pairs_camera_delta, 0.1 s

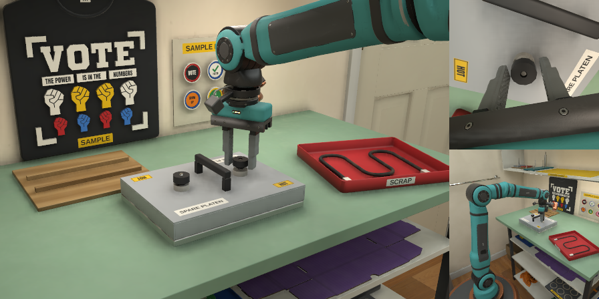R 31 22 993, -1 94 34, -90 -16 41, 41. Camera 432, 2 -94 -34

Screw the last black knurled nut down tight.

position x=+0 y=+0 z=+0 rotation rx=+0.6 ry=-35.1 rz=-12.6
